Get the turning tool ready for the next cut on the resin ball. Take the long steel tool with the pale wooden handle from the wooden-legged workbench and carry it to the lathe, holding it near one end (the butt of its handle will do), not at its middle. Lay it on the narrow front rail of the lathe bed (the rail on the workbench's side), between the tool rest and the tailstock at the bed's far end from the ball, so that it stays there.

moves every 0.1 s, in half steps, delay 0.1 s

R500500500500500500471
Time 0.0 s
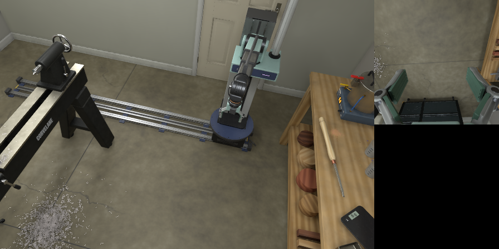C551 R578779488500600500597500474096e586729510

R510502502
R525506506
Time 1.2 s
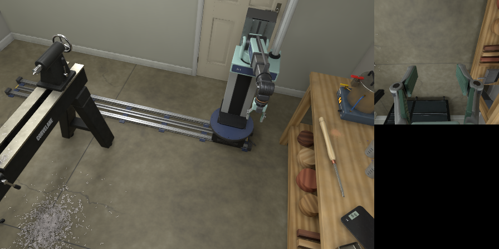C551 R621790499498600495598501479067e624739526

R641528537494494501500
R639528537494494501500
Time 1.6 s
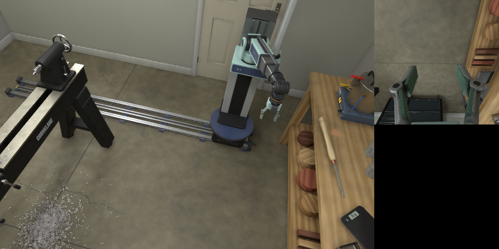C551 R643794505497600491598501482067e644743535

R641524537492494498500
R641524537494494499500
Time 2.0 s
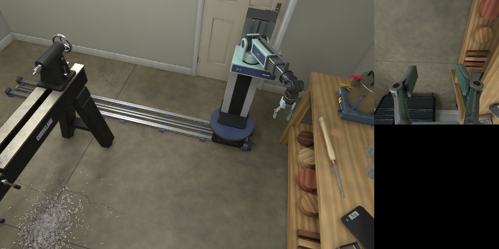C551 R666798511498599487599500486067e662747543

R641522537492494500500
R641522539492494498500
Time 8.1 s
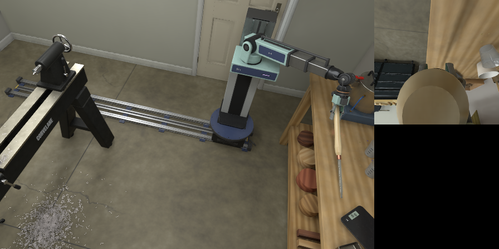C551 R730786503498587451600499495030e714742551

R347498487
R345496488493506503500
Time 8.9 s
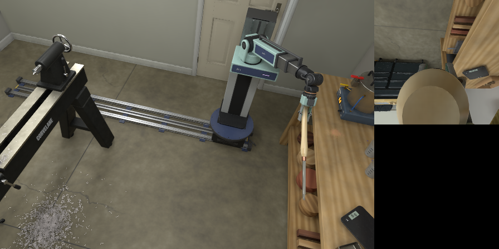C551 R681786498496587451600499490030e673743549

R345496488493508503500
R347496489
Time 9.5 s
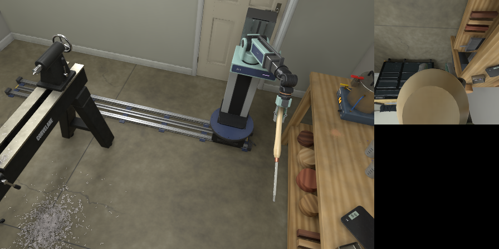C551 R644786495494587451599499486030e643743547

R347496489
R347496489493508504500
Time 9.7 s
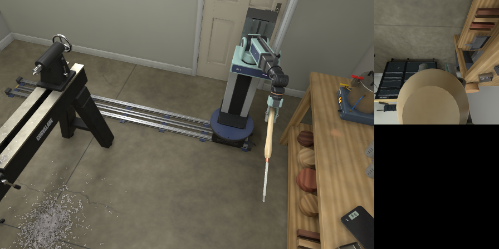C551 R631786494493587451599499484030e633743546

R347498489
R345498488493508504500
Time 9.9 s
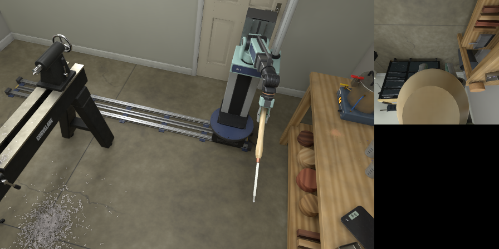C551 R619786493492587451599499483030e624743545

R345498488493508503500
R345498488
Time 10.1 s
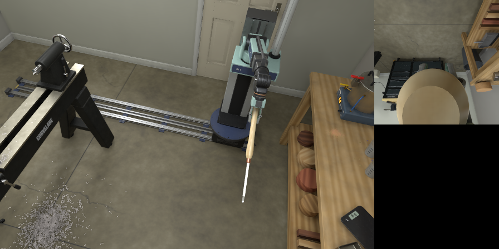C551 R607786492491587451598499481030e614743543

R347496489493508503500
R347496487
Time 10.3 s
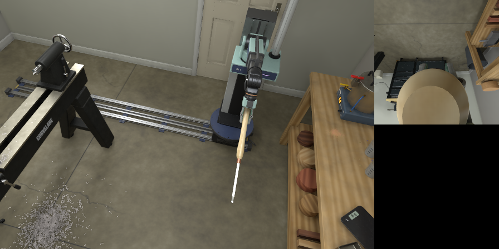C551 R594786491491587452598499480030e603743542

R347496487493508503500
R345496486
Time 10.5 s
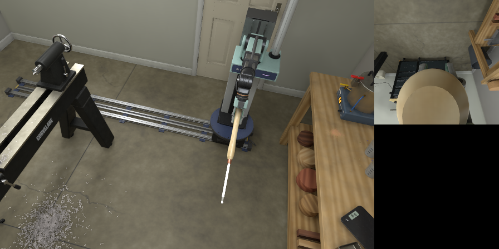C551 R582786490490587452598499478030e593743540

R345498488493506503500
R345498488493506504500
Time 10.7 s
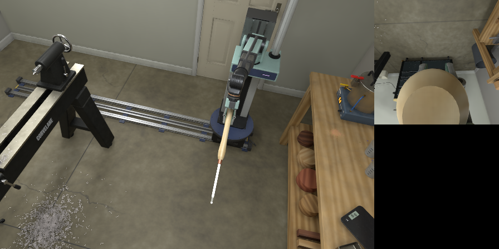C551 R570786488489587452597499477030e583742538

R347498489493506504500
R347496489493506504500
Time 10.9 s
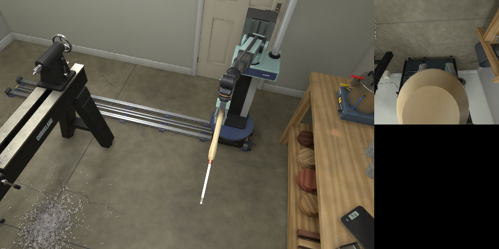C551 R557787487489587452597499476030e573742536

R347496489493506503500
R345496488
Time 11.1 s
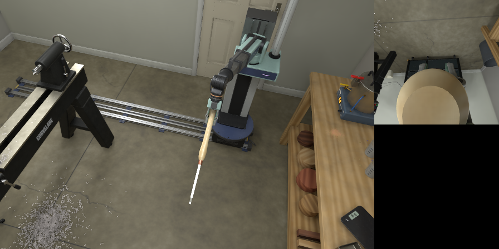C551 R545787486488587452597500474030e562742534

R347498489493506503500
R353496488
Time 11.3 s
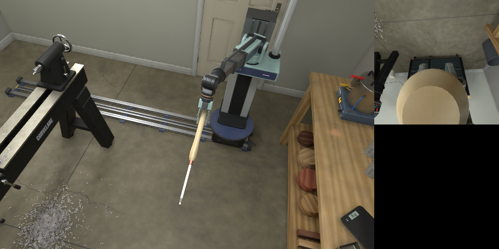C551 R533787485487587452596499473030e551742532

R361496490
R387496492
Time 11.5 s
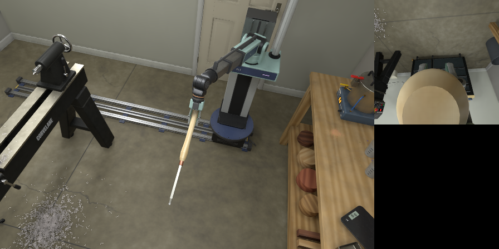C551 R521787484487587452596499472030e541742531

R415498494493502503500
R451498497
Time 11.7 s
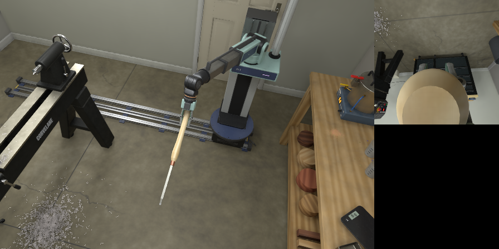C551 R512787483487587452596499472030e533742530

R478496499
hold
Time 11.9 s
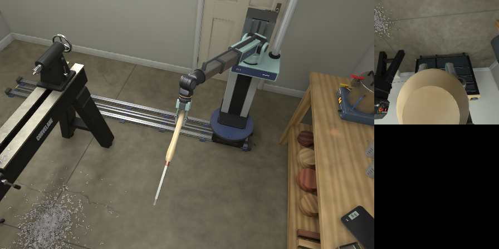C551 R508787483486587453596499471030e531742529

R500496502491500504500
hold
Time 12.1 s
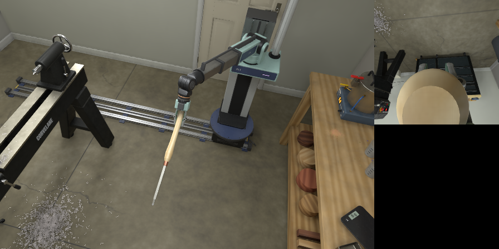C551 R507787483486587453596500471030e531742529

R500496500489500504500
hold
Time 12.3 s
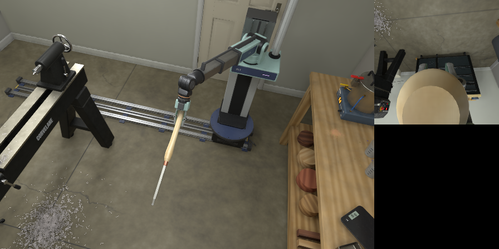C551 R507787483486586452596500471030e531742530

hold
R500496500491500502500
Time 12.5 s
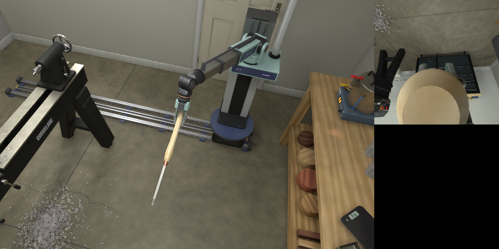C551 R507787483486586451596500471030e531742530

hold
hold
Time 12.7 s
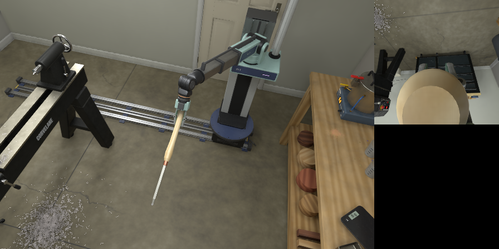C551 R507787483486586451596500471030e531743530

B500498500
B500494499
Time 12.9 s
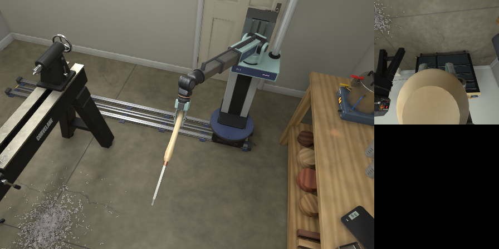C551 R507787483486586450596500471030e531743530

R500496502 B500487498
B501479497
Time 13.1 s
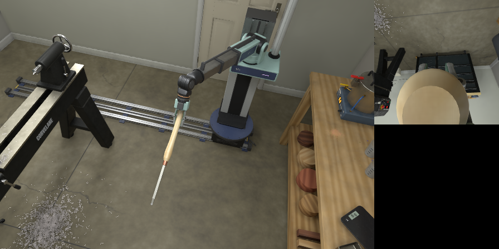C551 R505787484485586451596500471030e528743531

B501471496
B501465495
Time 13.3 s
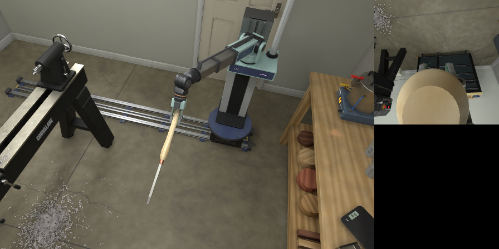C551 R498787486485586451596500471030e522743533

B501459494
B502453493
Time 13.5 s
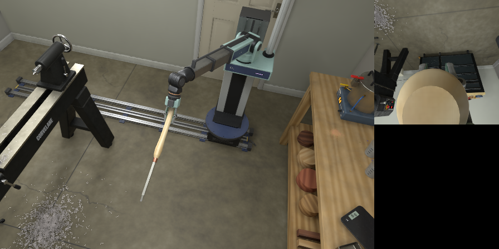C551 R488787489485586451595500470030e513743536

B502447492
B502442491
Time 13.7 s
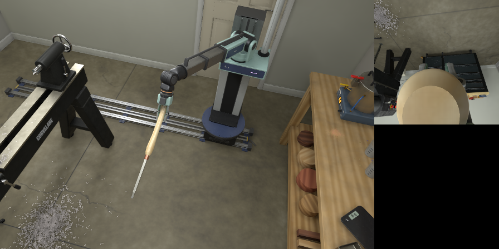C551 R476787493484586451595500469030e501743540

B503437490
B504433490
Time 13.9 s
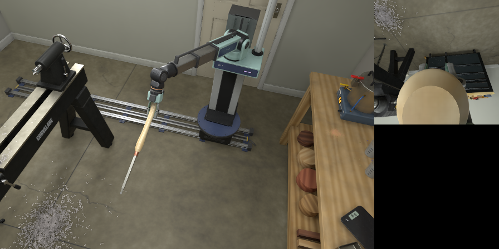C551 R461787498483586451595500467030e486743544

B505430490
B506428489
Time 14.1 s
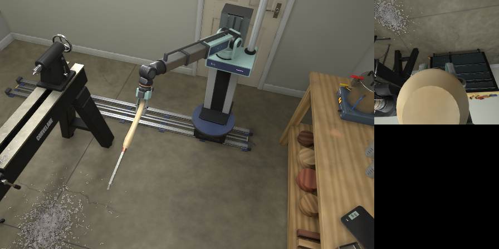C551 R444787503483586451594500466030e470743549

B506426489
B506425488
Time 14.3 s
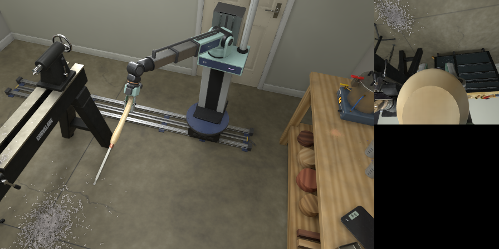C551 R426787509482586452593500464030e453743555

B507425488
B508425488
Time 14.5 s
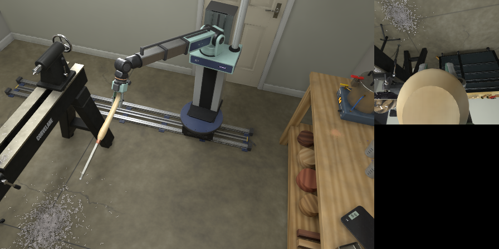C551 R408787516481586452593500463030e436743561

R502496500493500504500 B509426489
B509427489
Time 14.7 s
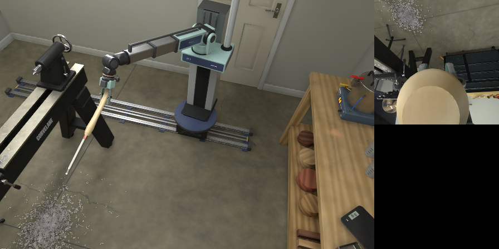C551 R390787522480586452592500461030e418743566

R502496500 B509430490
B509433490
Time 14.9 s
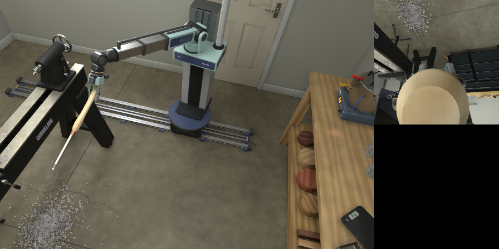C551 R372787528479585452592500460030e402743572

R502496499493500503500 B509437490
B509441491
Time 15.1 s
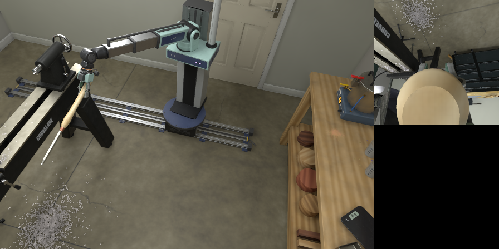C551 R357787533478585453591500458030e387743577

B509446492
B509451493
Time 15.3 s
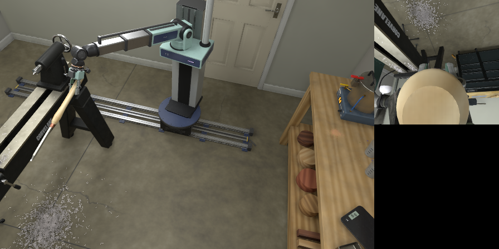C551 R344787538478585453590500457030e375743581

B508457493
B506463494
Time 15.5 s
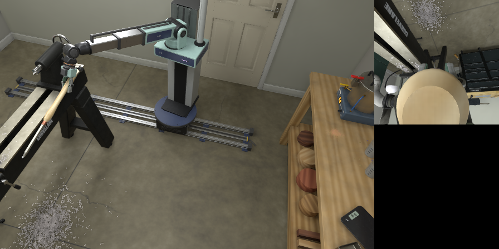C551 R333787541477585453590500456030e364743584

B505469495
B505476496
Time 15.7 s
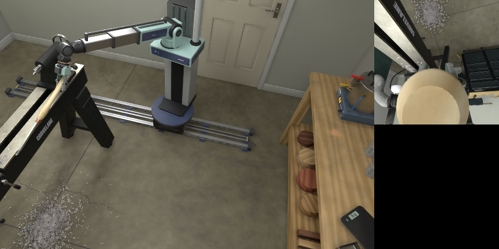C551 R325787545477585453590500456030e357743587

B504483497
B502490499
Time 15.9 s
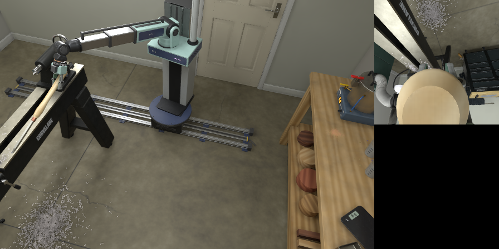C551 R320787546477585453589500455030e352743589

hold
hold
